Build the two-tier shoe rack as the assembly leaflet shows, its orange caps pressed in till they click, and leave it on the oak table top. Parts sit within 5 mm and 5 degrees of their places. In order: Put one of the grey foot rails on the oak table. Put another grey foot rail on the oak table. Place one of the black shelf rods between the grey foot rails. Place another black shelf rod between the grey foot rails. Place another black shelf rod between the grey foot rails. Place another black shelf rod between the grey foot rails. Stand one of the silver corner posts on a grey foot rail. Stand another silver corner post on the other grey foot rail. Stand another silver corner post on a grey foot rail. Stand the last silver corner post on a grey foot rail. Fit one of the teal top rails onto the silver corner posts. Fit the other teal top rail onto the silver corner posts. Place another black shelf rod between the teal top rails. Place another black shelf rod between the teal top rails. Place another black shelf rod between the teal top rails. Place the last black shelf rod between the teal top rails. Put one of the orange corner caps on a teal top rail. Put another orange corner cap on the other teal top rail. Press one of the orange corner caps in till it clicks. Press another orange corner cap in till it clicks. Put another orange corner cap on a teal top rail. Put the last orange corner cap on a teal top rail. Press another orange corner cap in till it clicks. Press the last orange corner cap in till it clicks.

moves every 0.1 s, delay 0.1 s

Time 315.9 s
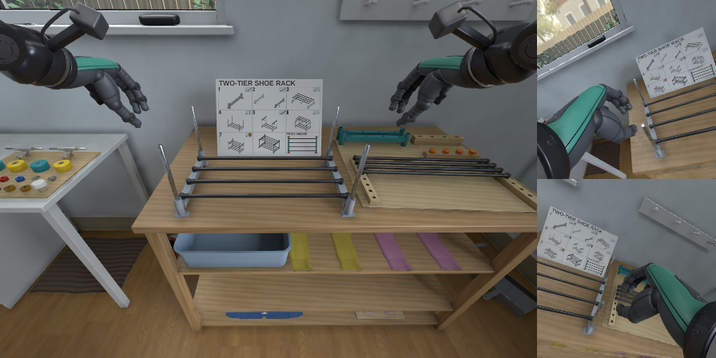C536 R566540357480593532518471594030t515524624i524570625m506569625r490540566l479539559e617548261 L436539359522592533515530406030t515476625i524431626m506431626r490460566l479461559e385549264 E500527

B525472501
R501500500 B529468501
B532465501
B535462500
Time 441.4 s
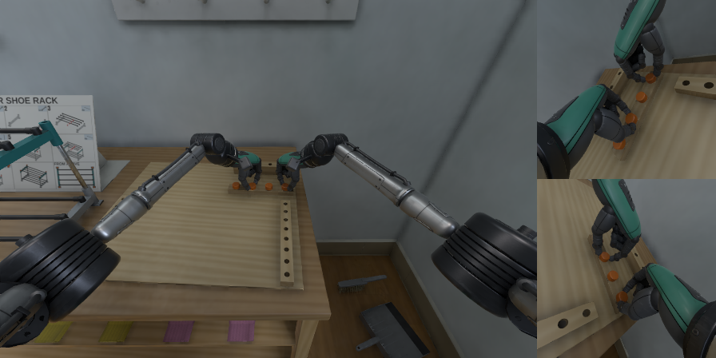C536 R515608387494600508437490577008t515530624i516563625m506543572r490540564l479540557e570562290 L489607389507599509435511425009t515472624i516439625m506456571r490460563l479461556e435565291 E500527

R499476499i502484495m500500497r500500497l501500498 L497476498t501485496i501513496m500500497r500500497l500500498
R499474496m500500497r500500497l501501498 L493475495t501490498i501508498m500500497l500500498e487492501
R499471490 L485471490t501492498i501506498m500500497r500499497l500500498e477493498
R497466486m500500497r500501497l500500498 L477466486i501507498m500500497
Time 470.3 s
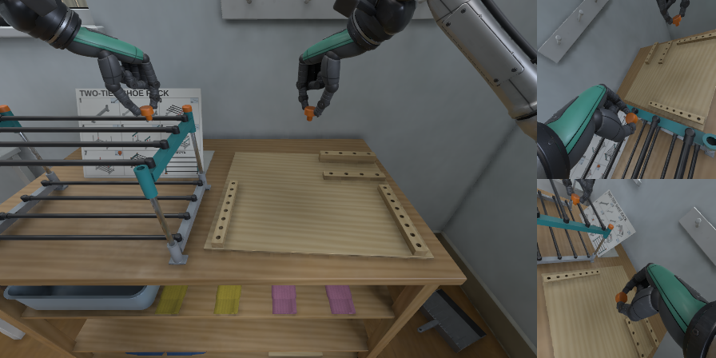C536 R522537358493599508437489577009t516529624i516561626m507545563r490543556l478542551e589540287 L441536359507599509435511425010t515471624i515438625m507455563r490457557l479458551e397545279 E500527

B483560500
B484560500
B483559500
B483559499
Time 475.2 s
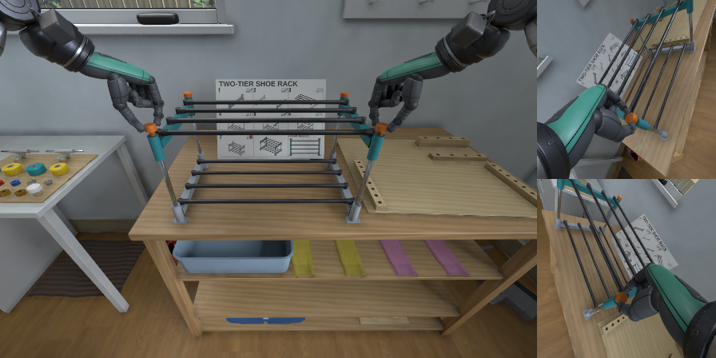C536 R560546359495600504437494577009t515529624i516561626m507545563r490543556l478542551e605545275 L440545360506600503435506424010t515471624i515438625m507455563r490457557l479458551e397549279 E500527

R500502500
Re502497499
hold
hold
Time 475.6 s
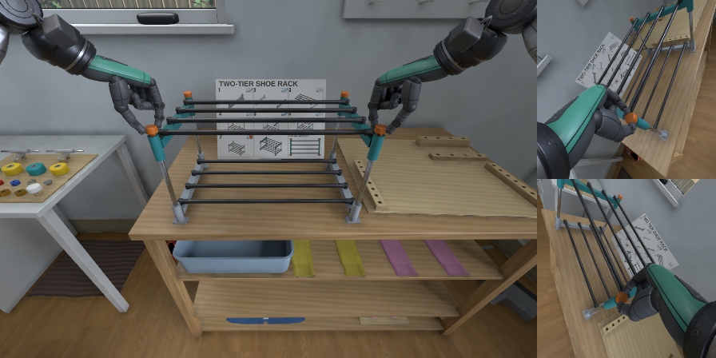C536 R560547359496600503437495577009t515529624i516561626m507545563r490543556l478542551e605545275 L440546360506600503435506424010t515471624i515438625m507455563r490457557l479458551e397549279 E500527

hold
hold
R500503499t501509498i501491498 L499503499t500496499i501504499
R500505499500500501500t500501500i500499500 L499505499501500499500t500499500i500501500
Rt500499500i500501500 L499504499t500501500i500499500
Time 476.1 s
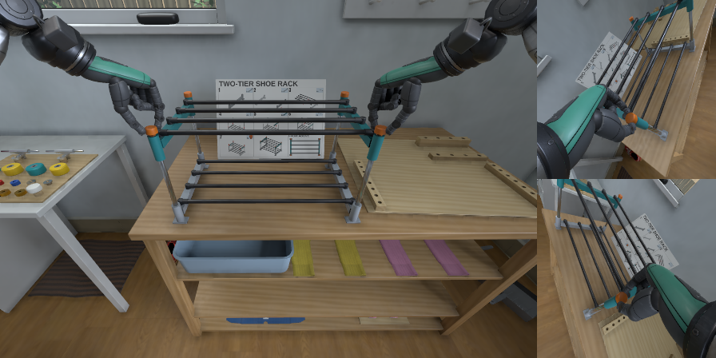C536 R560548359495600503437494577010t515528624i515562626m507545563r490543556l478542551e605545275 L440547359506600503435506424010t515472624i516437625m507455563r490457557l479458551e397549278 E500527

Rt500498500 Lt500502500i500498500
Rt500498500i500502500 Lt500502500i500498500
Rt500498500i500502500 Lt500503500i500497500
Rt500496500i500507500m500498503r500498504l501498502 Li499496500m500500502r500501502l500501502
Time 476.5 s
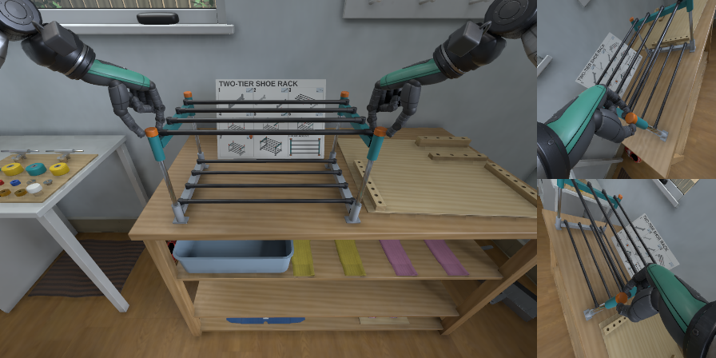C536 R560548359495600504437494577014t515526625i515564626m507545563r490543556l478542551e606545274 L440547359507600504435507425014t514474624i515435626m507455564r490457557l479458551e396550278 E500527

Rt500498500m500499504r500499503l500499503 Lm500499504r500502506l500502504
Ri500504499m499498507r500498507l501498505 Li500498500m500502505r500501504l500501503
R501494498t500501500m499500506r500500504l500499504 L500493499m500501504r499499504l500501504
R502486497t500503500i500498500m499500507r500499506l501499505 L500485498t501498500i500502500m500501507r500501505l500501505
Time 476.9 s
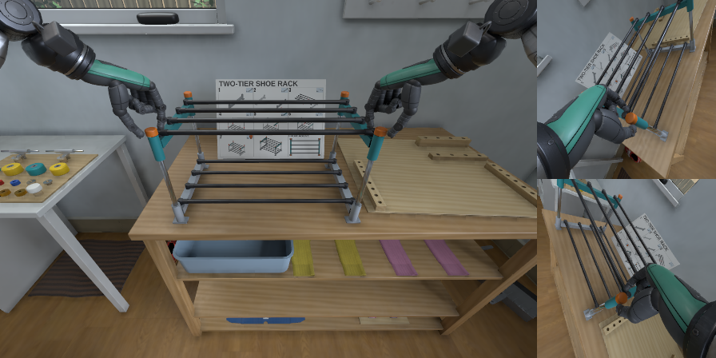C536 R560548359495600503437494577018t515523625i515569625m506543569r490541561l479540555e606545274 L440547359507600503435507424017t514476624i515431626m507456568r490458562l478460555e396550278 E500527

R502486497t500508500i500492500r500499504 L500485497t500492500i500508500
R501493498t500511500i500489500 Lt500493500
R500498499t500505499i500496499 Lt501493498i501506498m499500500r500501500l501500500
Rt500501500i500499500 Lt500498500i500503500m499500500
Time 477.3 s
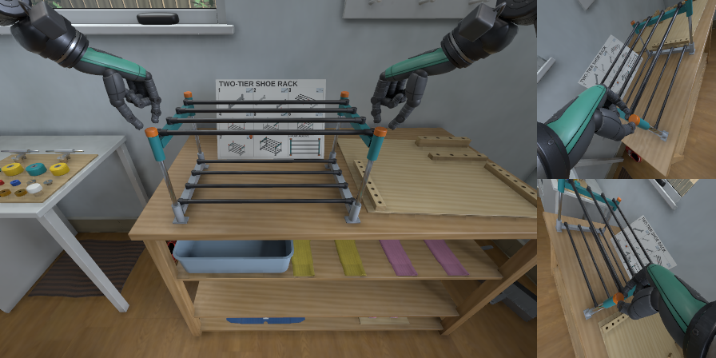C536 R560544358495600504437494577004t515533624i516561625m506543574r490540566l479539559e606544275 L440543359507600504435507425005t515468624i515439625m506457574r490460566l478461560e397548279 E500527

Rt500503500i500497500 Lt500497500i500503500
R500500499t500505499i500494499m500500499r500500499 L500499500t500499501
Rt500501500i500499500r499500500 Lt500501500i500501500
Rt500501500i500499500r499500500 Lt501494498i501507498m500500499r500500499l500500499
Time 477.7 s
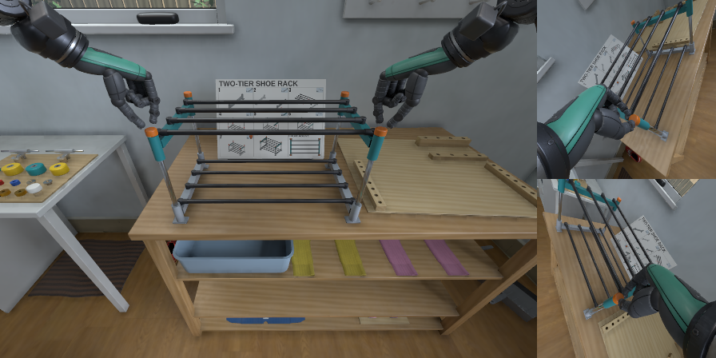C536 R560544358495600504437494577000t515536624i516557625m506543574r490540566l479539559e606544275 L439543359507600504435507425002t515466624i516442625m506457574r490460566l479461559e397548279 E500527

Rt501507498i501494498m500500499r500500499l500500499 Lt500498500i500501500m500500501r500500501l500500501
Rt500499500i500501500m500500501r501500500l500500501 Lt501495499i501504499m501500500r500499500l500501500
Rt500504499i500496499m501500500r500500499l500500499 Lt501491497i502508497m500500497r500500498l500500498
Rt499497501i499504501m500500501r500500501l500500501 Lt500502501i500498501m500500501r499500500l500500501
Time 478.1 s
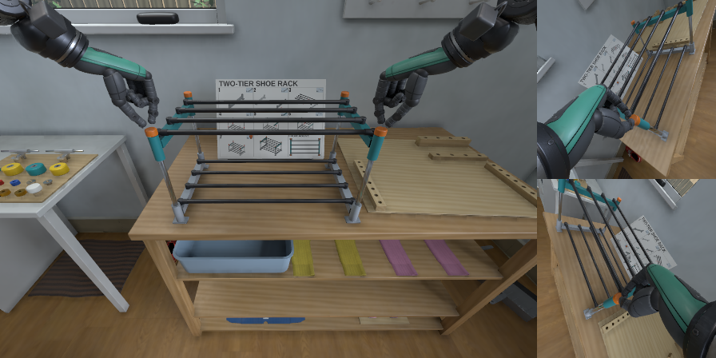C536 R560544358495600504437494577000t516538623i516556624m506543574r490540566l479539559e606544275 L439543359507600503435507425000t516462623i517446624m506457574r490460566l479461559e397548279 E500527

R500501500t500505499i500496499m500500499r500500499l500500499 L500501499t499500500i499499500m499500500r499500500l500499500
R500502500t501511497i502491497m500500497r500500497l500500497 L500502499t499504502i498495502m500500502r500500501l500500501
R500503500t500497501i500503501m500500499r500500499l501500500 L500503500i499497501
R500504500i499505502m500500502r500500502l500500501 L500504500t500502501
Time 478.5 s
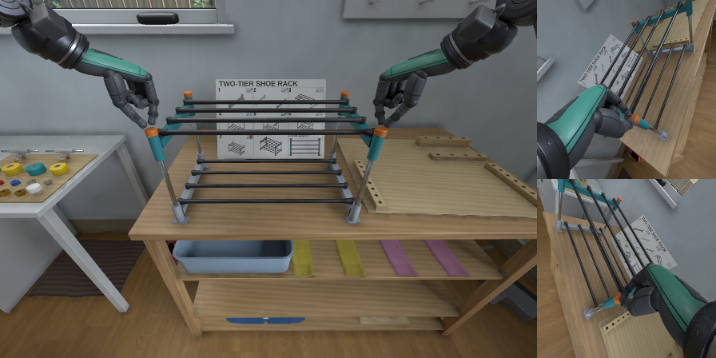C536 R560545358495600504437494577000t515541623i517554624m506544572r490540564l479539557e606544274 L440544359507600504435507425000t515464624i516443625m506457574r490460566l478461559e397549278 E500527

R501507500m500500502r500500502l500500502 L500507500
R501511500r500500501 L499511500
R501515501 L499514501
R501520502 L499520502
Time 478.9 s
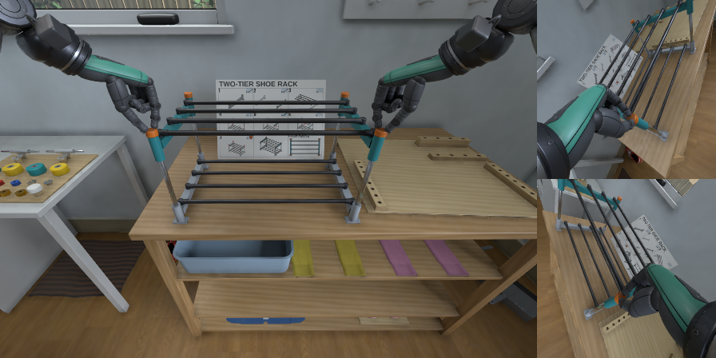C536 R561547358494600505437492577000t515536624i516558626m506544574r490540566l478539559e606546274 L439546359508600505435509425000t515464624i516442626m506457574r490460566l478461559e396551278 E500527

R501521504 L499521504
hold
hold
Lt500502500
